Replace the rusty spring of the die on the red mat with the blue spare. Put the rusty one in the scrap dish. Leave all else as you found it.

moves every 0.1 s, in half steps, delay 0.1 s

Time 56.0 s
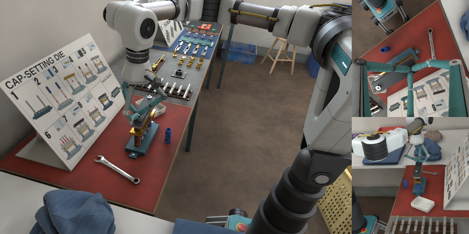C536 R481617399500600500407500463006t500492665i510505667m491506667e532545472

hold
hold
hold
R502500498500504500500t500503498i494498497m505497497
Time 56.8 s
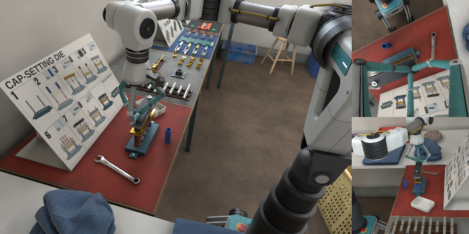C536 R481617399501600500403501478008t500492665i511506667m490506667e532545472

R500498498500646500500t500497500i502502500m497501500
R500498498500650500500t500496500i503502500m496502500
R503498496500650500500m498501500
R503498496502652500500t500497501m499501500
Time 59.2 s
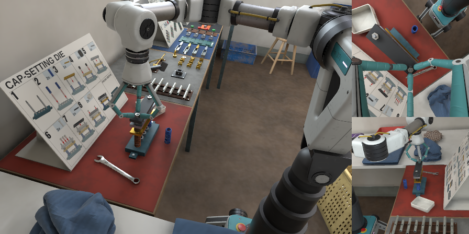C536 R481617399500600500497500400020t500484667i514508668m486508668e532547471

hold
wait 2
Rt500505501i495497500m505498500
hold
Rt500505500i495497500m505497500
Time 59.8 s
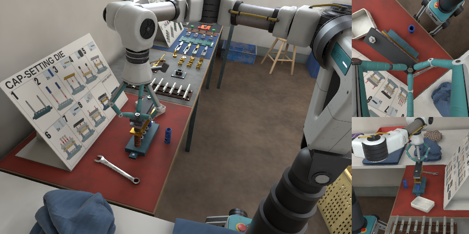C536 R481617399500600500495500400014t500486668i512507668m488507668e532547472

Rt500506500i495497500m504497500
Rt500502498i498499498m502498498
Rt500504497i495497496m505497496
Rt500506495i492496494m508496494
Rt500504498i494497497m506497497
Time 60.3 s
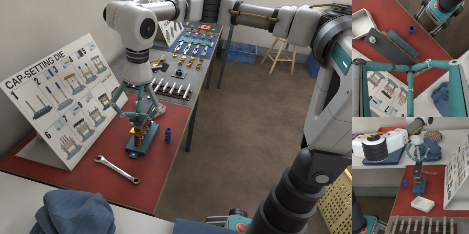C536 R481617399500600500495500400008t500491666i509505667m490505667e532547472

R500498498500474500500i495497497m505497497
R502500498500428500500t500502499i494497497
R502500498500386500500t500503498m506496496
R502500498500360500500t500504498i493496496
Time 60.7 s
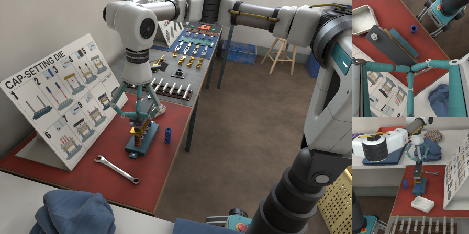C536 R481617399500600500517500402007t500492666i509505667m491505667e532547472

R500500498502352500500
R500498498500348500500
R500498498500348500500
R502500498500348500500
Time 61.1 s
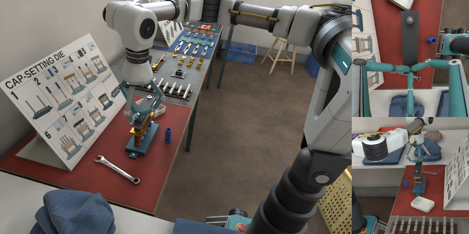C536 R481617399500600500585500448006t500492665i509505667m491505667e532546471

R502500498500348502500
R502500498500348502500
R502500498500348500500
R502500498500348500500
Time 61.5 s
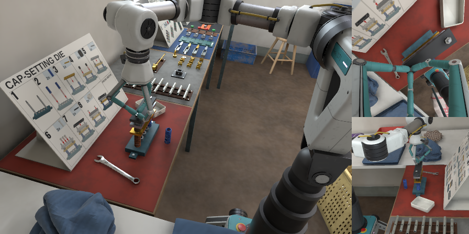C536 R481617399500600500595500532006t500492665i509505667m491505667e532546472

R502500498500348500500
R502498498500348500500
R502498498500348500500
R502500498500348500500
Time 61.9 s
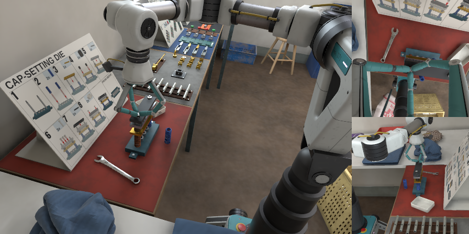C536 R481617399500600500537500593006t500492666i509505667m491505667e532546472

R502500498500348500500
R502500498500348500500e502494502
R502500498500348500500
R502498498500348500500
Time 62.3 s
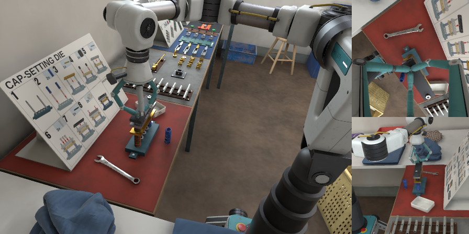C536 R481617399500600500452500588006t500492666i509505667m491505667e532545472

R502498498500348500500
R502498498500350502500
R502500498500350502500
R502500498500348502500
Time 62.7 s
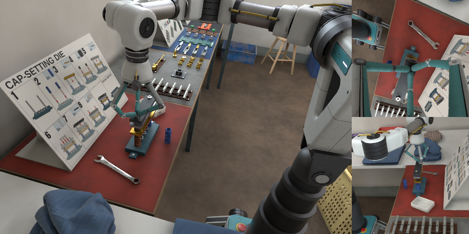C536 R481617399500600499400500510006t500492665i509505667m491506667e532545472

R502500498500374500500
R502500498500420500500
hold
hold
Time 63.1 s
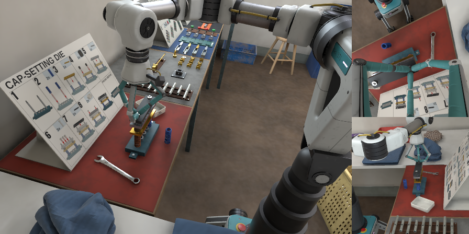C536 R481617399500600499410500456006t500492665i509505667m491506667e532545472

hold
hold
R502500498502504500500t500503498i494498497m504496498
R502500498502516500500t500501499i498499499m502499499
R502500498500556500500t500499500i501500500m499500500
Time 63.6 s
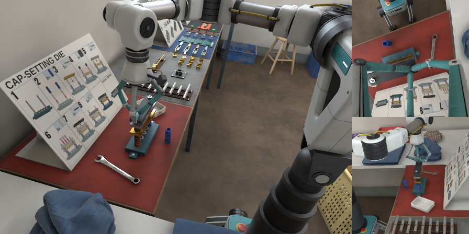C536 R481617399500600500411500455006t500492665i509505667m491506667e532545472

R502500498500600500500t500498500i501501500m499501500
R502498498500634500500t500497500i502501500m498501500
R500498498500646500500t500497500i502502500m497501500
R500498498500650500500t500496500i503502500m496502500
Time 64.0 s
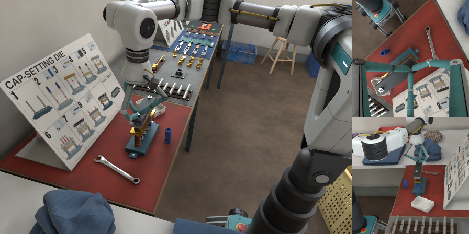C536 R481617399500600500402501519012t500489665i512506667m489507667e532545472

R500498498500650500500i503502500m498501500e502498502
R502498498500650500500t500497501m499501500
R502498498500650500500t500498502
R503498496500650500500t500498502m499500501
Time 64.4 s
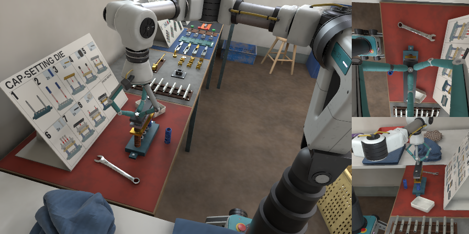C536 R481617399500600499442501581018t500485666i514508667m486508667e533545472

R500498498502652500500
R501498496502652500500
R501498496502652500500
R503498496500650500500
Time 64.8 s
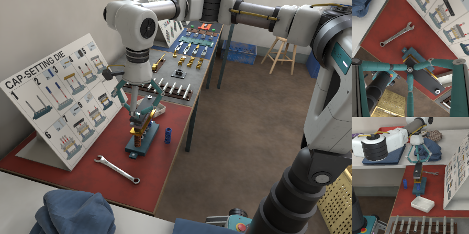C536 R481617399500600500524500597020t500484667i515508667m486508668e532546472

R502496498500650500500
R502496498500650500500
R502498498500650500500e500498500
R501498496500650500500
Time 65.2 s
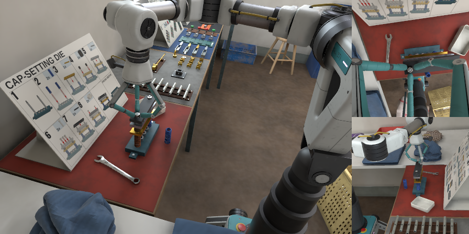C536 R481617399500600500590500544020t500484667i515508667m486508668e532546472

R500498498502650500500
R501498496500652500500
R502498498500652500500
R502498498500652500500
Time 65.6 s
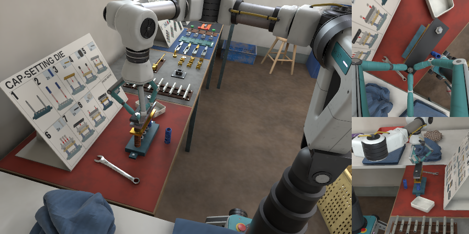C536 R481617399500600500592500460020t500484667i515508667m486508668e532546472

R502498498500650500500
R500498498500650498500
R501498496500642500500
R500498498500602500500
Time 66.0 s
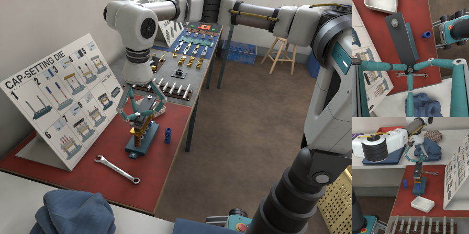C536 R481617399500600500529500404020t500484667i515508667m486508668e532547472

R502498498500556500500
hold
hold
hold
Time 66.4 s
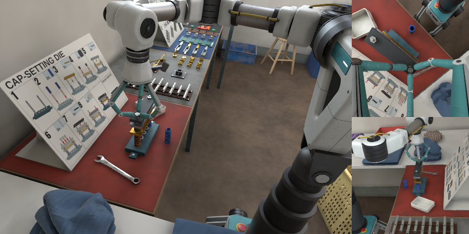C536 R481617399500600500495500400020t500484667i515508667m486508668e533547472

R501498496
Rt500505500i496498500m505497499
Rm505497499
Rt500505500i496498500m504498500
Rt500505500i496498500m504498500
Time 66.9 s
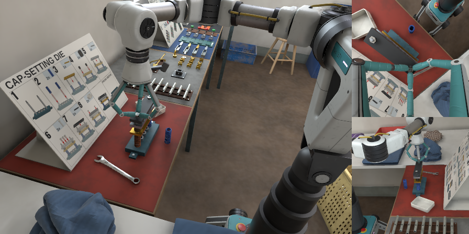C536 R481617399500600500495500400010t500489667i511506667m490506667e532547472

Rt500499500i496498500m500500501
Rt500501500i499500500m501499500
Rt500503498i497498498m504498498
Rt500505497i496498497m505497496
R502498498502476500500
R502498498502432500500
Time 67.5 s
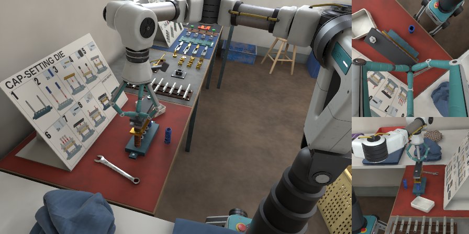C536 R481617399500600500495500400007t500492666i509505667m490505667e532547472

R502498498500390500500m505497497
R502498498500364500500t500503499i495497497m506497497
R502498498500356500500t500504498i494497496
R502498498500354500500i493496496m507496496
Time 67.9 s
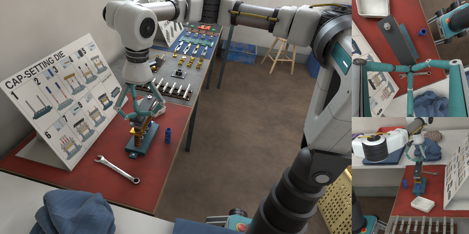C536 R481617399500600500553500415007t500492666i509505667m491505667e532547471

R502498498500354500500t500504498e501492504
R502498498500356500500
R502498498500356502500
R502498498500356502500
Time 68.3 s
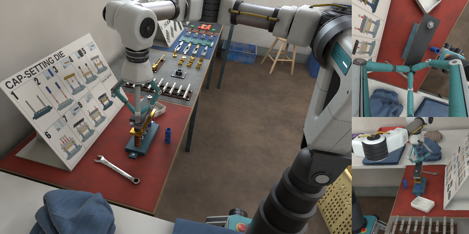C536 R481617399500600500598500482006t500492666i509505667m491505667e532546472

R502498498500354500500
R502498498500354500500
R502498498500354500500
R502498498500354500500
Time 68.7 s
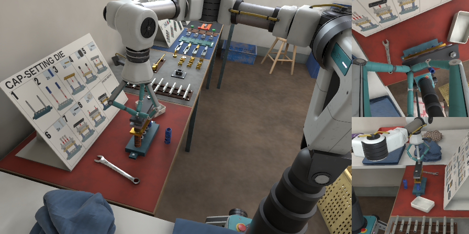C536 R481617399500600500579500561006t500492666i509505667m491505667e532545472

R502498498500354500500
R502498498500354500500
R502498498500354500500
R502498498500354502500
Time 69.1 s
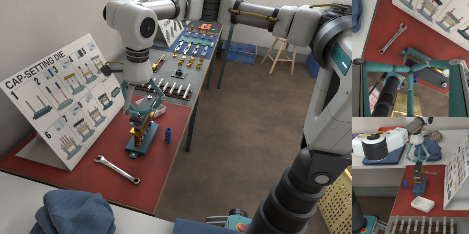C536 R481617399500600500507500600006t500492666i509505667m491505667e532545472

R502498498500356502500
R502498498500356500500
R502498498500354500500
R502498498500354500500
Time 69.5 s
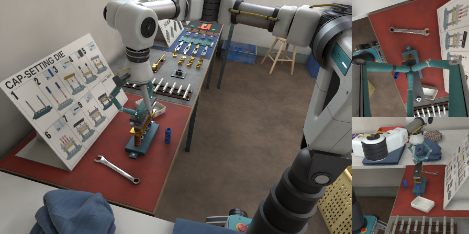C536 R481617399500600500431500573006t500492666i509505667m491505667e532546472

R502496498500380500500e502494502
R502492498500424500500
R502484498
R502474498
